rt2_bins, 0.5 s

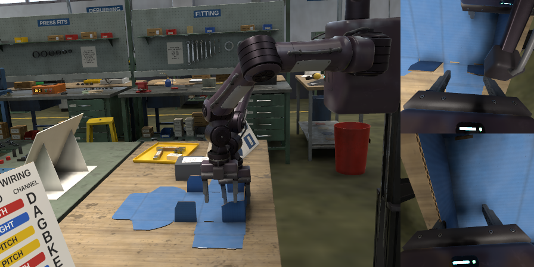R 428 -7 17, -7 0 -100, 100 1 -7, 70. L 469 139 86, -1 0 -100, -100 0 1, 79. Base. Camera 348 1326 575, 14 -96 -23, -99 -14 -5

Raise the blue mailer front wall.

0 128 128 127 128 128 128 92 133 129 138 128 128 128 70 128 128 128
